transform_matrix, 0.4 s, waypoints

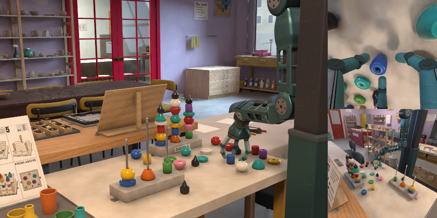R 397 -39 39, 22 8 -97, -75 65 -12, 59, tips 0 -37 152, 33 19 152, -33 19 152. Base. Camera -886 930 549, 88 -44 -19, -45 -89 -1
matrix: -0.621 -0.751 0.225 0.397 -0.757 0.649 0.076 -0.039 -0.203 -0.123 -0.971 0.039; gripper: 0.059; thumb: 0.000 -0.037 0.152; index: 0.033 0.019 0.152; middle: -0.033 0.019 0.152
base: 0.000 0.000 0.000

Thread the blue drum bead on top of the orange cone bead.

matrix: -0.622 -0.750 0.227 0.398 -0.756 0.650 0.076 -0.039 -0.204 -0.124 -0.971 0.026; gripper: 0.026; thumb: 0.000 -0.020 0.152; index: 0.017 0.010 0.152; middle: -0.017 0.010 0.152
